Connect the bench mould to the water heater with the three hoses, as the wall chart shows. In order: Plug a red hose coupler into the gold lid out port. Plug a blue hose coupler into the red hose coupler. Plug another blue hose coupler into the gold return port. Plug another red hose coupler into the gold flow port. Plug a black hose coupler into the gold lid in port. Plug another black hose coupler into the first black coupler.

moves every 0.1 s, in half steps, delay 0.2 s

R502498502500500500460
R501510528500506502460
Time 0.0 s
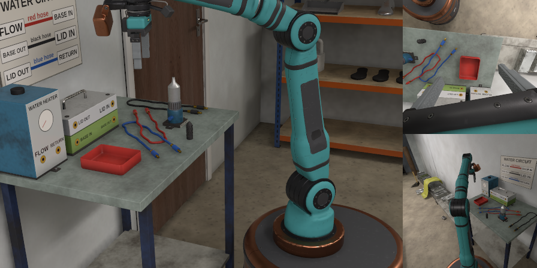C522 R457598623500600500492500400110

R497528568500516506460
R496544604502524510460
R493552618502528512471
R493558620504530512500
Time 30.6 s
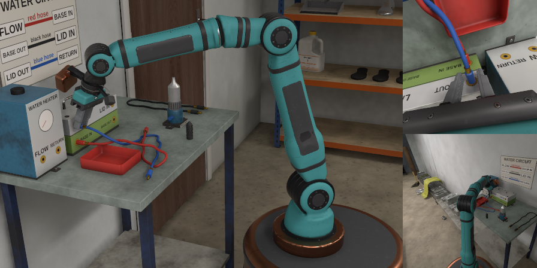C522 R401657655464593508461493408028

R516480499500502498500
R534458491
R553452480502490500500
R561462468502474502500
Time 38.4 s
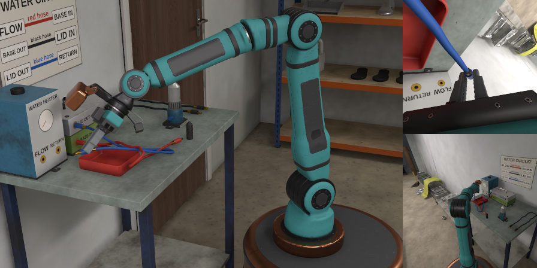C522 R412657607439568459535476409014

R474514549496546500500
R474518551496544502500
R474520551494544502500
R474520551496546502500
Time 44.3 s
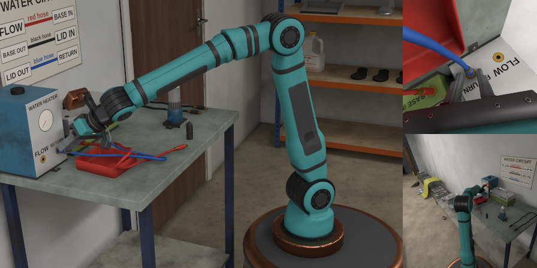C522 R392665634423563510461466414032

R565456517502542488500
R573476521503542486500
R577486523503542486503
R579494525501542486500
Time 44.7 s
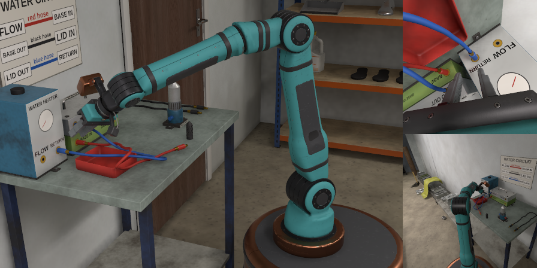C522 R403655636429566525444470423032

R581500525499542486500
R581506525499544486500
R583510525499542486500
R583510525497542486500
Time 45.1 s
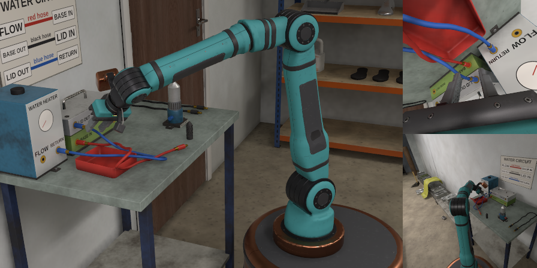C522 R416653640443571541425475439035

R583510527497542486500
R583510527494544488500
R583512525494544488500
R583512525494542488500
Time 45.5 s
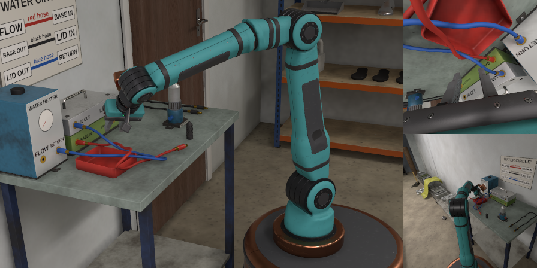C522 R432656645463576553409481464035

R583510525492542488500
R583510525492542488500
R583510525490542490500
R583512525490542490500
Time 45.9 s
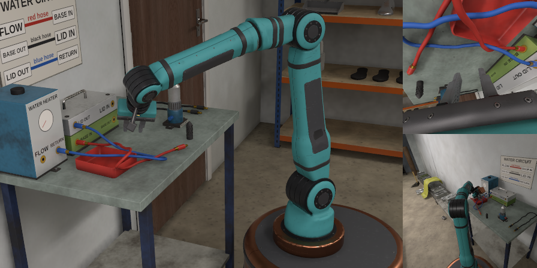C522 R445658648480579557402485486035

R583512525490542490500
R581514523490544490500
R579514521488544492500
R577516523488542494500
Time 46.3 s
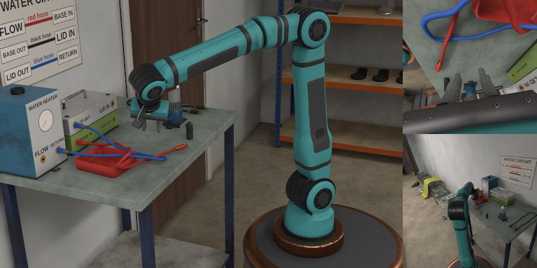C522 R459660653498583555401490512035

R575518523488542494500
R567526523488542494500
R557532520488540496500
R537528513492530496500
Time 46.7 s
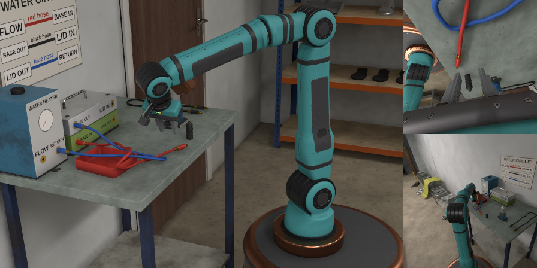C522 R473663657515587548407496537035

hold
R506502502498504498500
hold
hold
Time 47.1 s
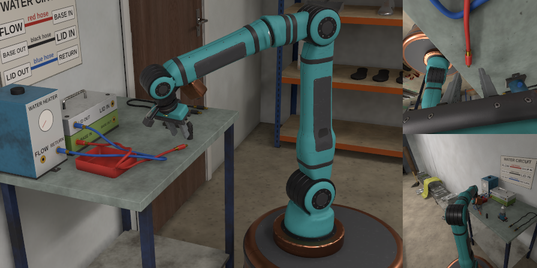C522 R480668659526588539416500554035

hold
hold
hold
R504498500
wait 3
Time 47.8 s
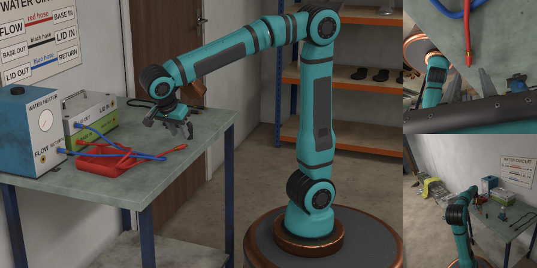C522 R480668659526588539416501554035

R496524500
R492548498500498502500
R492558498
R498546500
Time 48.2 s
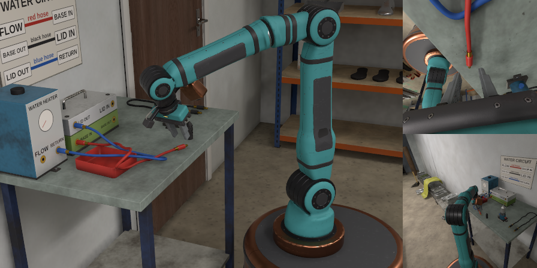C522 R479672659526588539416501554035

R502528502
R502514502500500500500
R502504500
hold
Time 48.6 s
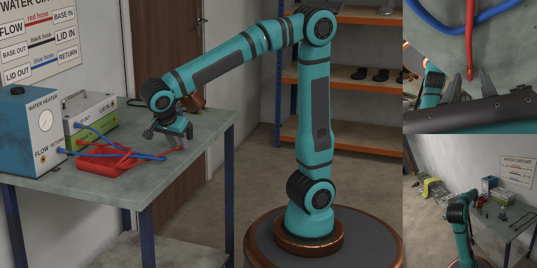C522 R479678659525588539415500553035

R502498500500500500465
R502498502
hold
hold
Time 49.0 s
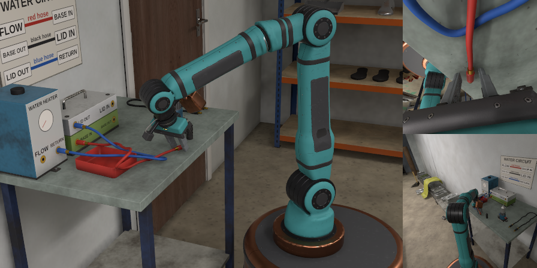C522 R479679659525588540415500553025

hold
hold
R510452506498490496500
R516406513496480492500
R517370521494472490500
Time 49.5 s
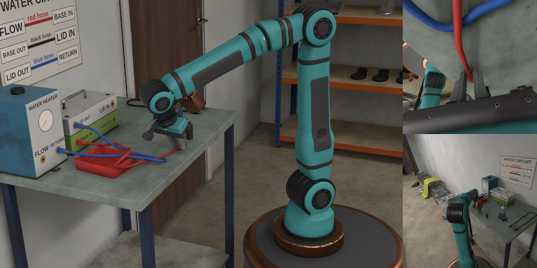C522 R479677659526588540415501552014

R511366524494468488500
R497366528495464486500
R485370531495462484500
R471380537497460484500
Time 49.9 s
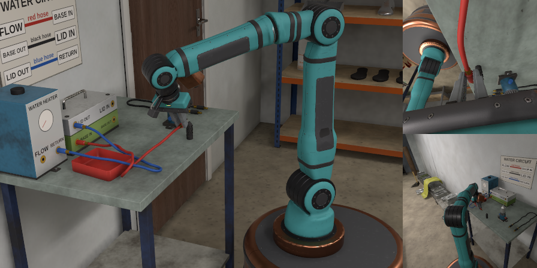C522 R481654663524588541407509535014

R458390540499458486500
R444404542499456486500
R434416543499456486500
R424428541501456486500
